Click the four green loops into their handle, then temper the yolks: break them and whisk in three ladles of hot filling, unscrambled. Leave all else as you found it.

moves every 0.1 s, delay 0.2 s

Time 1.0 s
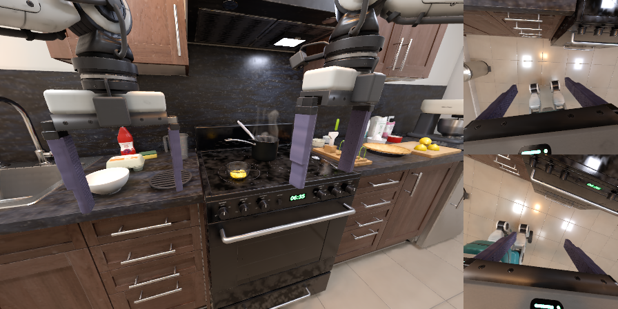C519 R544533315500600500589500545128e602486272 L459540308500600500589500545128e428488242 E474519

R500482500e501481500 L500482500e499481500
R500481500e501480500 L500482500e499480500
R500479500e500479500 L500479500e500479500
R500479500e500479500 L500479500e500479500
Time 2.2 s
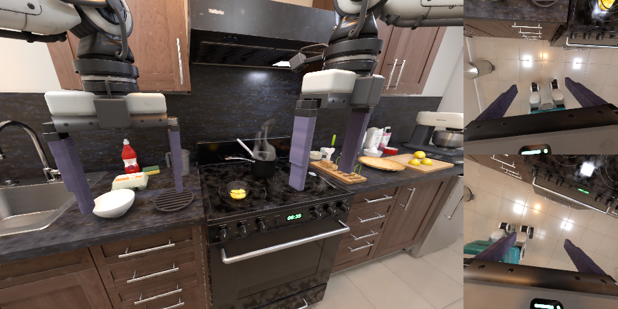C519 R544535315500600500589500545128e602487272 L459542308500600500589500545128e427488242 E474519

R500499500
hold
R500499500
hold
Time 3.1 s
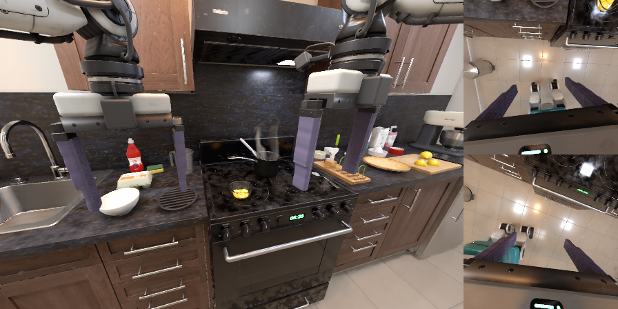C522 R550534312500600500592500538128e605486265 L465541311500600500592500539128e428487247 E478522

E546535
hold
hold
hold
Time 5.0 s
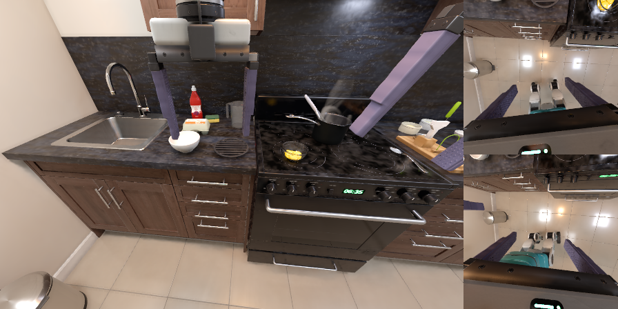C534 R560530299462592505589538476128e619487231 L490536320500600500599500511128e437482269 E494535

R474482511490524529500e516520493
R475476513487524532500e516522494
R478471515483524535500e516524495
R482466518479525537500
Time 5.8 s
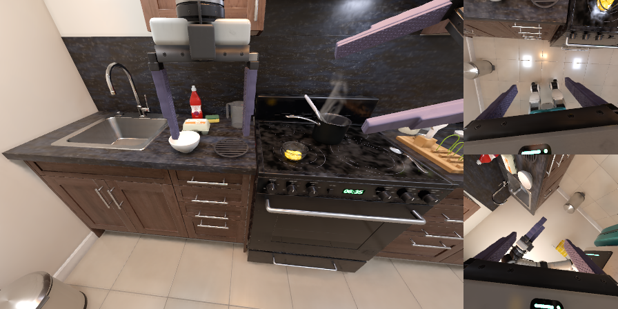C534 R542506313406524525488544411128e632507228 L490536320500600500599500511128e437482269 E494535

R517472537458514547500e511534509
R521482541454511548500e509534511
R522495544450507548500e507534514
R520510546448503549500e505533517
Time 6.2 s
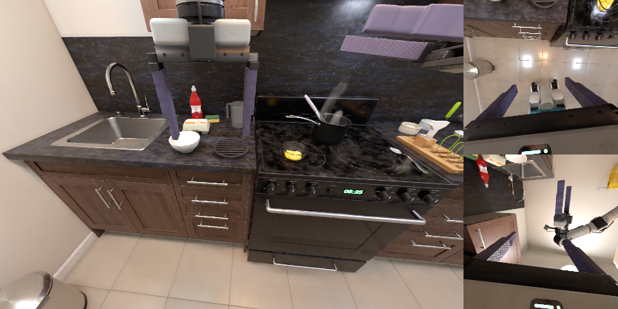C534 R549493329413481546464461415128e637521231 L490536320500600500599500511128e437482269 E494535

R514525546446501549500e503531519
R505541544443499547500e500528523
R494555539441497545500
R483566532440497542500e496525527 Le500500500
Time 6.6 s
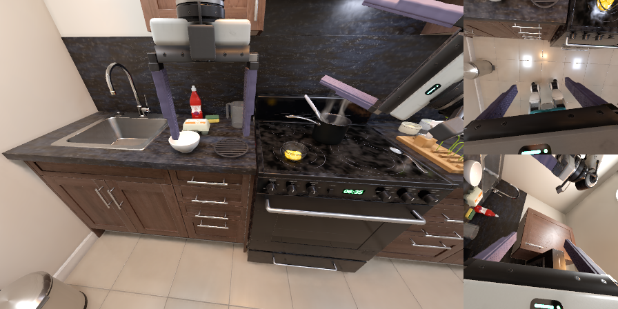C534 R555504349433473569518404480128e638535239 L490536320500600500599500511128e437482269 E494535

R474571523440498537500e495520529
R473565513445500529500e493512528
R478557505454503519500e493505524
R487544502463505511500e494497521
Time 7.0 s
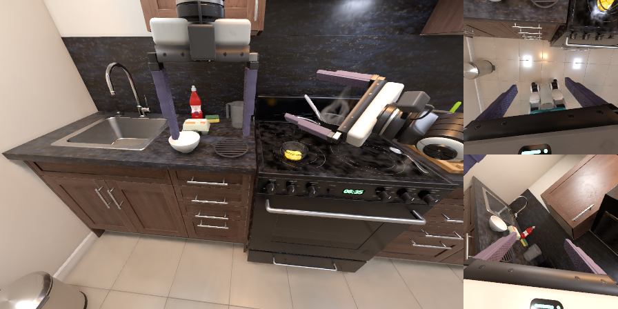C534 R546530359438501578562440550128e637543249 L490536320500600500599500511128e437482268 E494535

R495533501470506506500e494492518
R501524500475507502500e495491515
R505521498477508500500e494488514 Le499499500
R507519496478509499500e495486512 Le499501500
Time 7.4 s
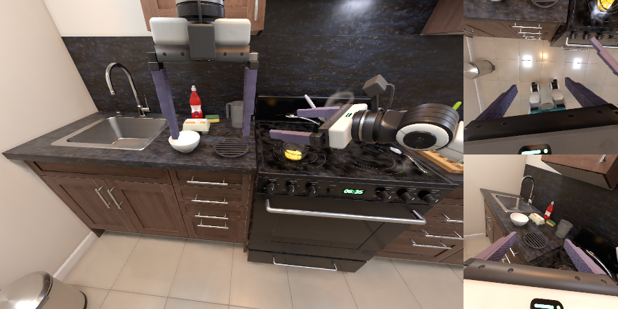C534 R542549360443536574575486565128e633542260 L490536320500600500599500511128e437482268 E494535

R508516494480509499500e494486511
R510513492481509498500e494485510
R513511490481510497500e494482509
R515509488483510496500e494481507
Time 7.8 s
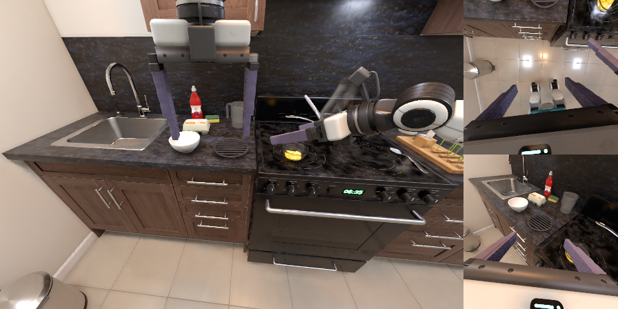C534 R545557358453559566583505555128e631536264 L490536320500600500599500511128e437482269 E494535

R516507486484510495500e495482505
R517505485485511495500e495482504
R518502485486511495500e495482503
R519500485488511495500e496483501
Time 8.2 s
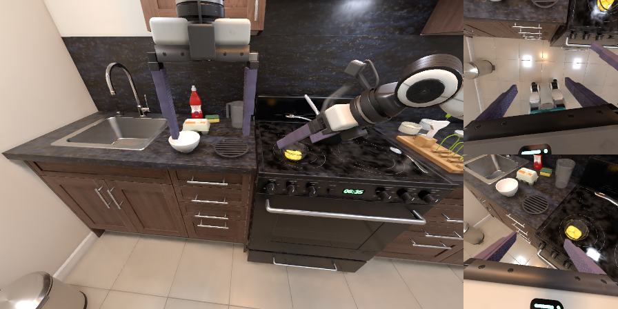C534 R551559352466575556591511541128e629529266 L490536320500600500599500511128e437482269 E494535

R519499484489510495500e496483500
R519497484490510495500e496483499
R518496485491510495500e496485499
R517495486492510495500e496486499
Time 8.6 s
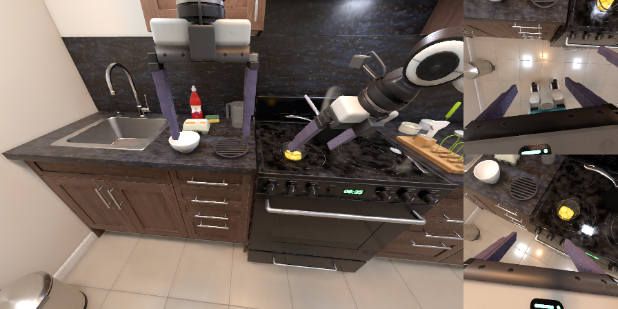C534 R560560346480586546597510524128e628522266 L490536320500600500599500511128e437482269 E494535

R516495486492509496500e497488498
R515494487493508496500e497489498
R513494489495507496500e498490497
R511495490496506497500e498491497
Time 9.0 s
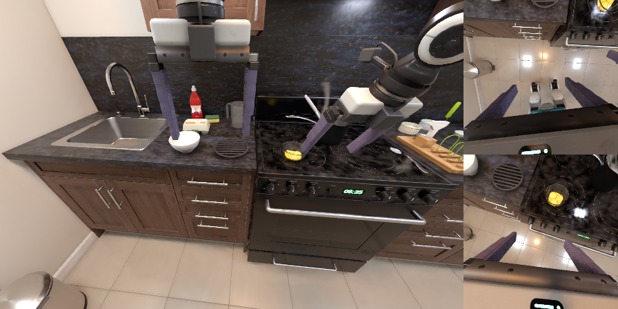C534 R568557338493593536600505507128e626515265 L490536320500600500599500511128e437482269 E494535

R510496491496505498500e499493497
R508497493497504498500e499495498
R505498495498503498500e499496499
R503498497e499497499
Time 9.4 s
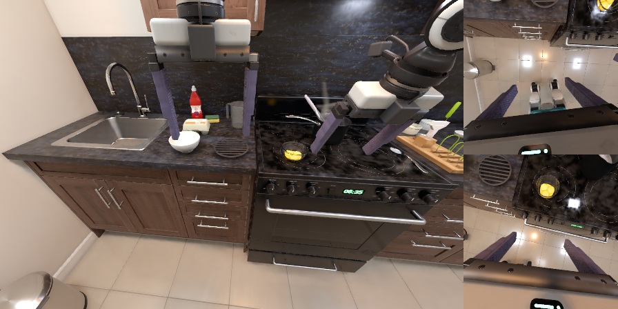C534 R573555335500595532600501498128e626512264 L490536320500600500599500511128e437482269 E494535

hold
hold
hold
B500500498
B500500492
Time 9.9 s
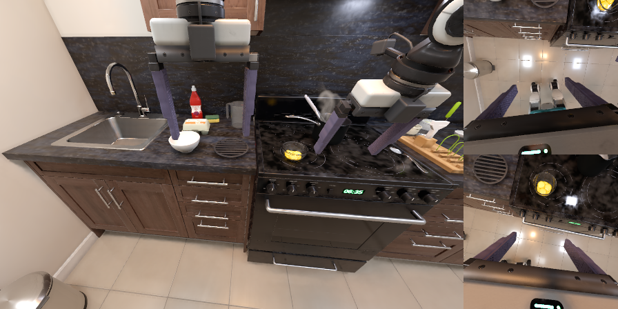C534 R574554334501595531600500497128e625511263 L490536320500600500599500511128e437482269 E494535

B500500484
B501500476
R501500500 L501500500 B501500468
R501500500500501500500 B501500462
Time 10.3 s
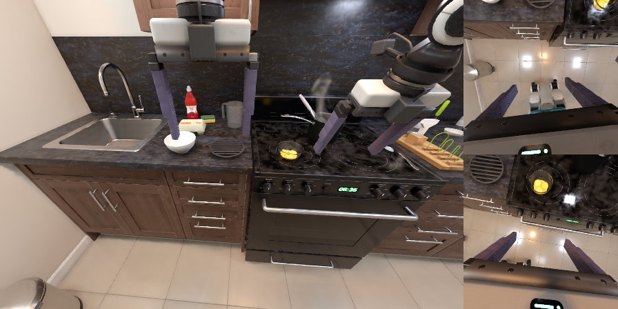C534 R574554334501595531600500497128e625511263 L490536320500600500599500511128e437482269 E494535

L501500500 B501500455
B501500449
B501500443
L501500500 B501500438
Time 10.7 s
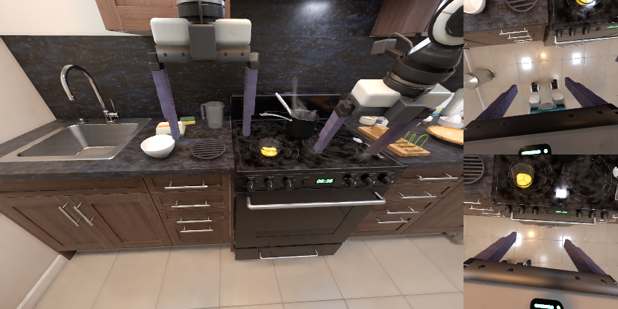C534 R574554334501595531600500496128e626511263 L491536320500600500599500511128e437482269 E494535

R501500499 B502500434
B502500430
B502500426
B501500422
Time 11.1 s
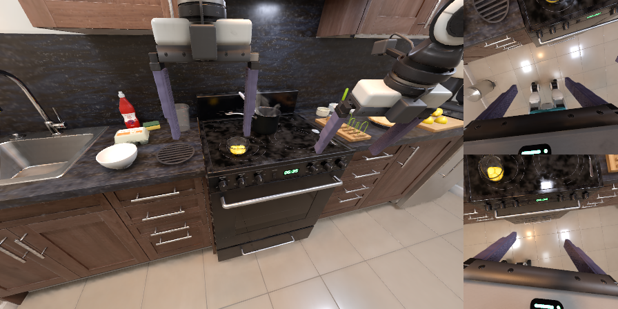C534 R574554334501595531600500496128e626511263 L491536320500600500599500511128e437482269 E494535

B501500420
B502500420
B502500419
B502499419
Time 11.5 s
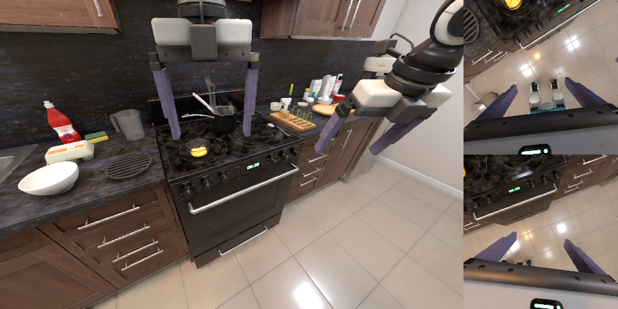C534 R574554334501595531600500496128e626511263 L491536320500600500599500511128e437482269 E494535

B502499420
B502500421
B502500423
B501500426
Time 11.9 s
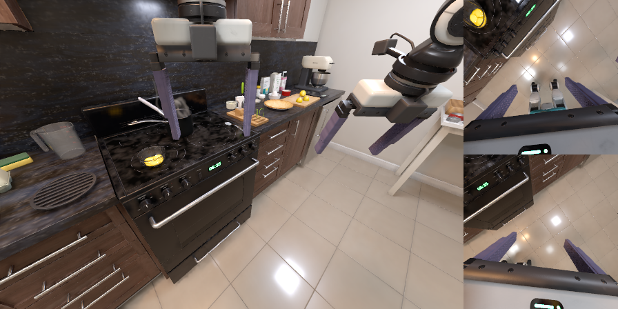C534 R574554334501595531600500496128e625511263 L491536320500600500599500511128e437482269 E494535

B501500430
B501500434
B502500439
B502500444
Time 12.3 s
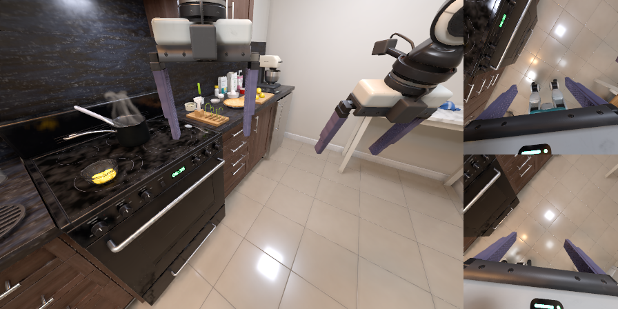C534 R574554334501595531600500496128e624511266 L491536320500600500599500511128e436482267 E494535

B501500450
B501500457
R499500500 B501500463
L499500500 B501500470
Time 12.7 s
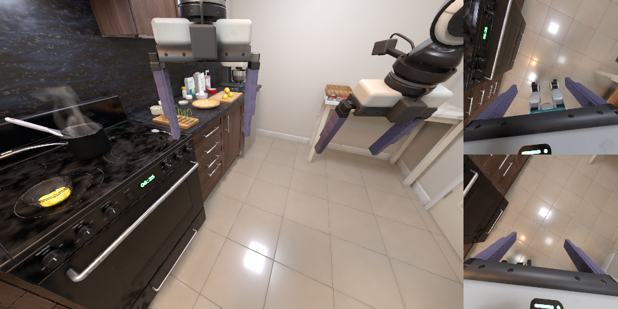C534 R574554334501595531600500496128e626511263 L491536320500600500599500511128e437482269 E494535

B500500477
L499500500 B500500485
R499500500 B500500493
B502500498
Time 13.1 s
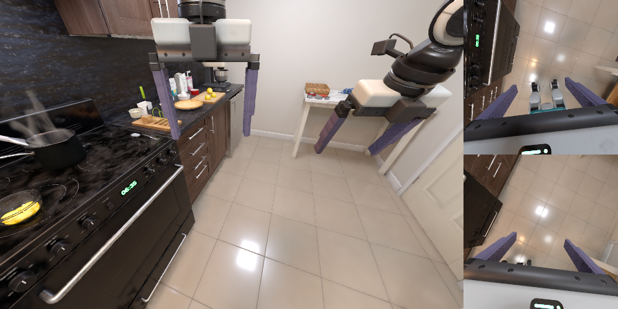C534 R574554334501595531600500496128e625511263 L491536320500600500599500511128e437482269 E494535

R499500501 B507500499
B514500498
B521500497
B528500497
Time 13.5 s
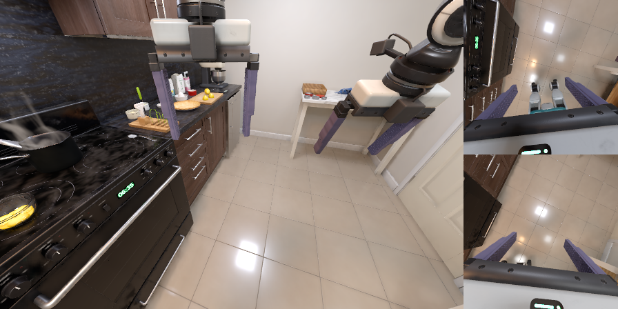C534 R573554334501595531600500496128e625511264 L490536320500600500599500511128e437482269 E494535

B534500496
B540500495
B546500494
B551499493
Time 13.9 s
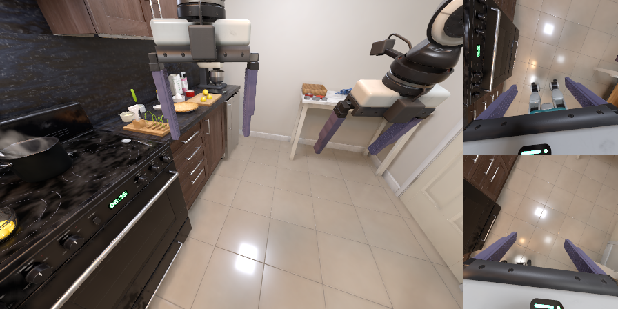C534 R573554334501595531600500496128e625511262 L490536320500600500599500511128e437482267 E494535

B555499493
B559500492
B563500492
B566499492
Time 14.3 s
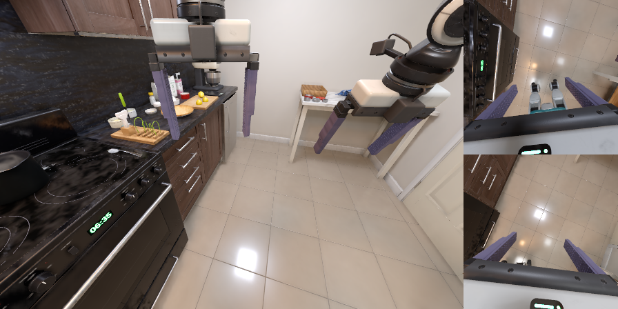C534 R573554334501595531600500496128e625511261 L490536320500600500599500511128e437482265 E494535

B568499491
B570499491
B570500491
B570500491
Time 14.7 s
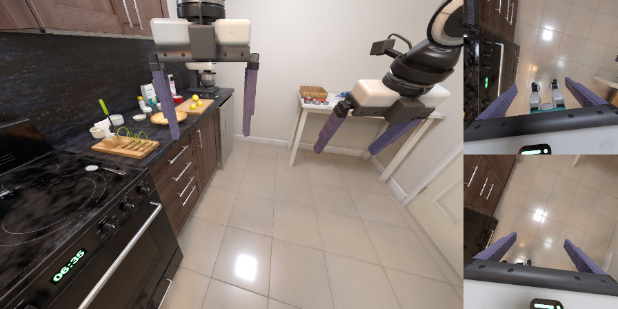C534 R573554334501595531600500496128e625511264 L490536320500600500599500511128e437482269 E494535

B570499491
B569499491
B567499491
B565500492
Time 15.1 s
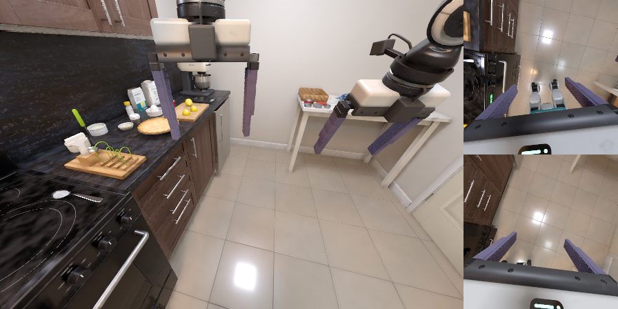C534 R573555334501595531600500496128e625511263 L490536320500600500599500511128e437482269 E494535

B561500492
B557500492
B553499493
B549499494
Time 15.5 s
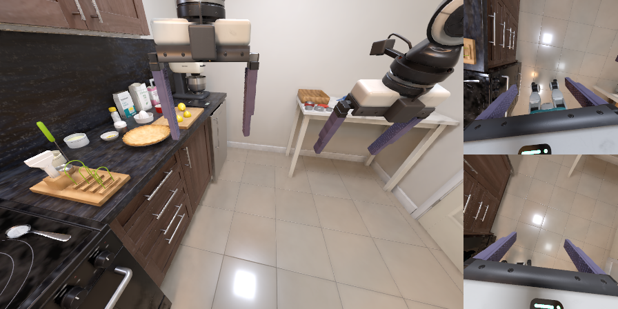C534 R574555334501595531600500496128e625511263 L490536320500600500599500511128e437482269 E494535

B543500495
B537500495
B531500496
B524500497
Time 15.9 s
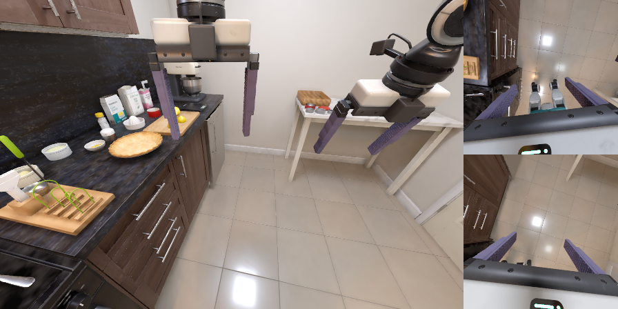C534 R573555334501595531600500496128e625511261 L490536320500600500599500511128e437482266 E494535

B518500498
B511500499
hold
B500500503
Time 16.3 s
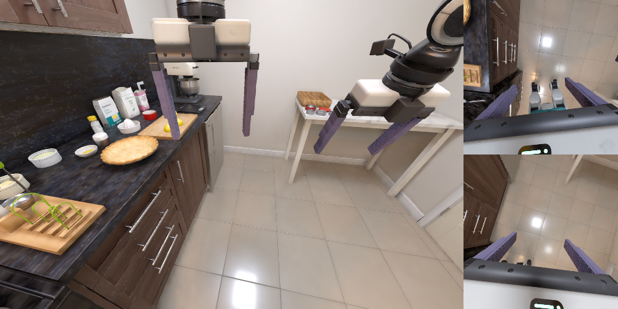C534 R574555334501595531600500496128e625511263 L490536320500600500599500511128e437482268 E494535

B500500510
B500500518
B500500526
R499500500500499500500 L498500500 B500500533
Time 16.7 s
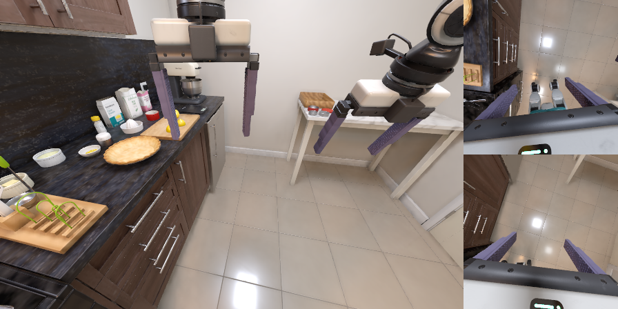C534 R573555334501595531600500496128e625511263 L490536320500600500599500511128e437482269 E494535

B501500540
B501500546
B500500552
B500500557
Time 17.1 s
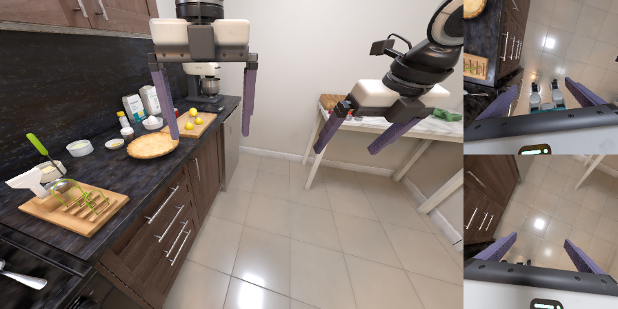C534 R573554334501595531600500497128e625511263 L490536320500600500599500511128e437482269 E494535

R499499500 B500500562
B500500567
B500500572
B500500575
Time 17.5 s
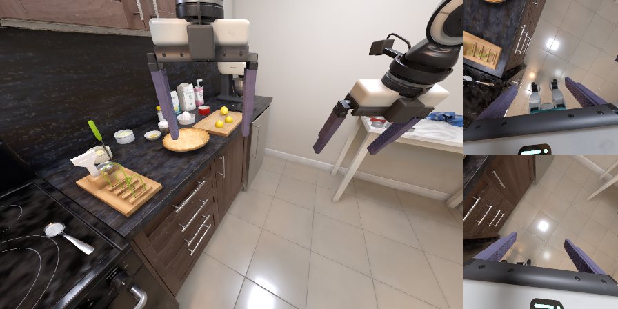C534 R573554334501595531600500497128e625511264 L490536320500600500599500511128e437482269 E494535

B500500577
R500500500 L499500500 B500500579
B500500581
B500500582
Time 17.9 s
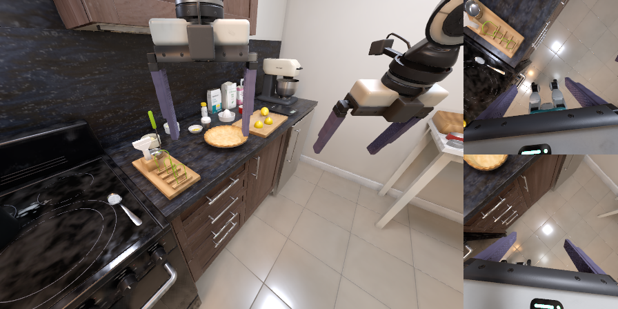C534 R573554334501595531600500497128e625511264 L490536320500600500599500511128e436482269 E494535

B500500581
B500500580
R500500500 B500500579
B500500577
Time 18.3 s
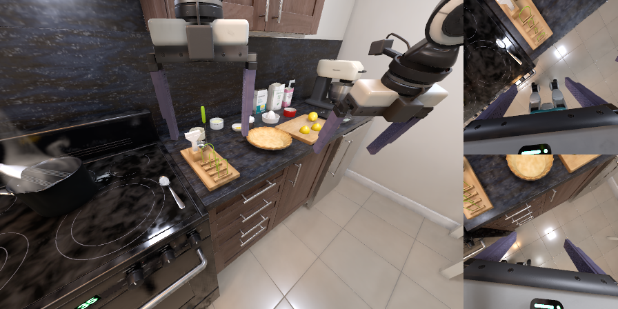C534 R573554334501595531600500497128e625511264 L490536320500600500599500511128e436482269 E494535

B500500575
B500500571
B500500567
B500500562
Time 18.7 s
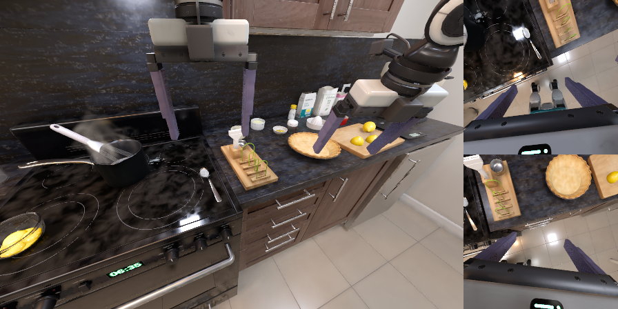C534 R573554334501595531600500497128e625511264 L490536320500600500599500511128e436482269 E494535

B500500557
L501500500 B500500552
R501500499 B500500546
B500500539
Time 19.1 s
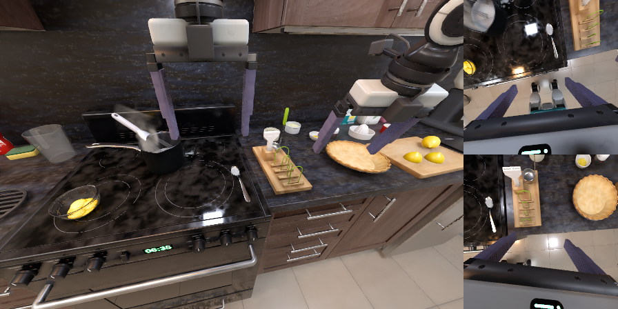C534 R573554334501595531600500497128e625511264 L490536320500600500599500511128e437482269 E494535

B500500532
B500500525
B500500518
R501500499 L501500500 B500500510
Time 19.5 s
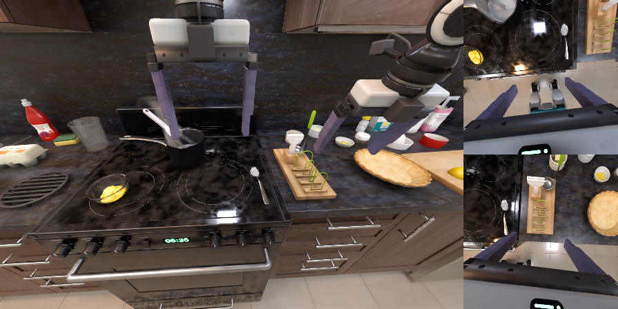C534 R573554334501595531600500497128e626511262 L490536320500600500599500511128e437482269 E494535

hold
R501500500
hold
L500500500
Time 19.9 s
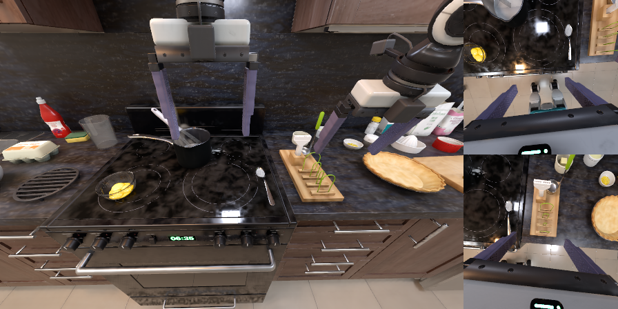C534 R573554334501595531600500497128e625511263 L490536320500600500599500511128e437482269 E494535

hold
hold
R503512508500499500460 L500505508502496492460
R506524516500497500460 L500509517505492484460
R507531521500497500460 L499511520505490480460
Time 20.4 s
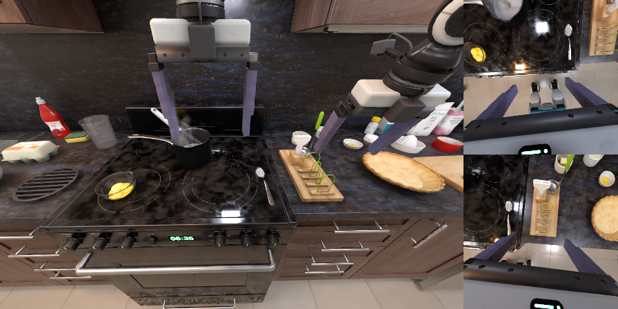C534 R574557335501595531600500498128e625512264 L490537321505600502599495513128e434483269 E494535

R508532522500497500500 L500510520505488480500
R508529519501497500460 L500509519504487480460
R507523515501498500460 L499509519503487480462e463513494
R503512508500499500464 L499508518503487480500
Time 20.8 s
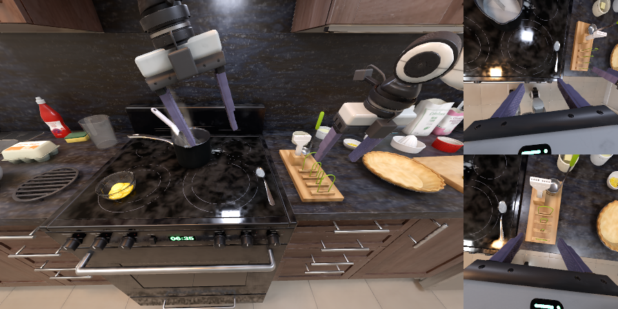C534 R577570344499595531600500503074e626517267 L490541330533594512589465528080e416488268 E494535

L499507517502486481500
R500500499 L498507517501485482500
L498507517501485482500
L499506517501485482500
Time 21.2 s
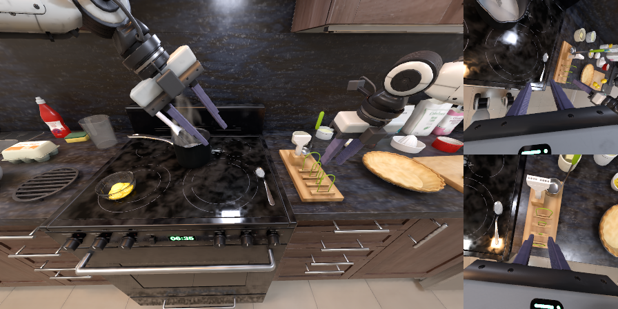C534 R578573346499595530600500504038e626518267 L490545338554580525567441544050e403494266 E494535

L498506517501484482500
L497506516500484483500e484508491
L496506515500484483500e489504492
L496505515500483483500
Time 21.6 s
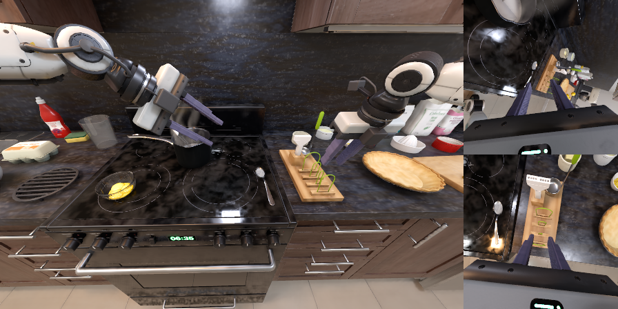C534 R578573346499595531600500504038e626518267 L489547344565565539540427555050e395499263 E494535

L496505516500482484500
L496505515500482484500
L496505514500482484500
L495505514500482485500
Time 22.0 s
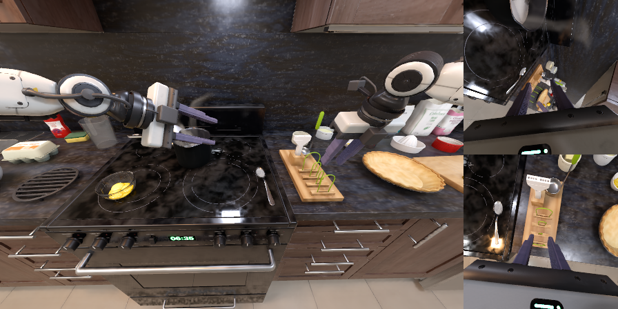C534 R578573346499595531600500504038e626518267 L487550352567546558500421562050e393497260 E494535

L494504514500482485500e528478504
L493503515500481485500e521490508
L491505515500481486500e516499512
L491506513500481486500e512506515
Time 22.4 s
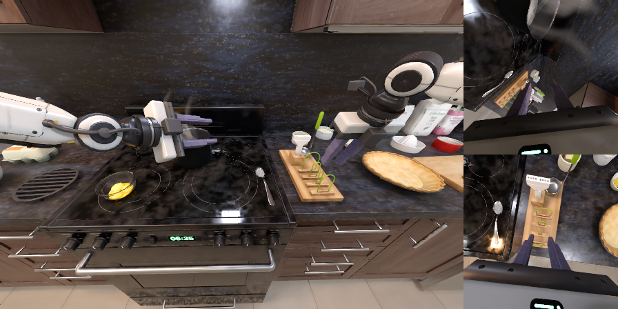C534 R578573346499595531600500504038e626518267 L485552357559533574469425558050e401490260 E494535

L492505512501481486500e507513518
L492505512501480487500e504519521
L491505511501480487500e502525522
L490506510501480487500e502530523
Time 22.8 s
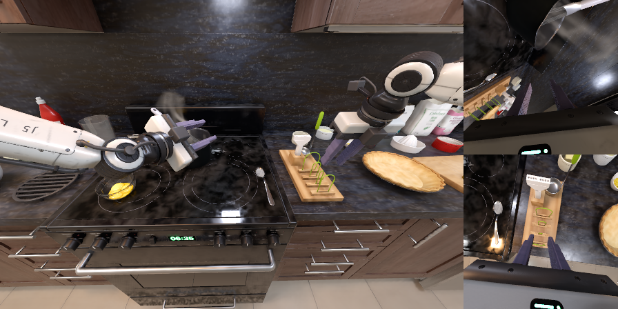C534 R578573346499595531600500504038e626518267 L481554363541521589439434544050e406492267 E494535

L490505510501480486500e503533523
L490505510502480487500e508532523
L490505510502480487500
L490505509503480487500
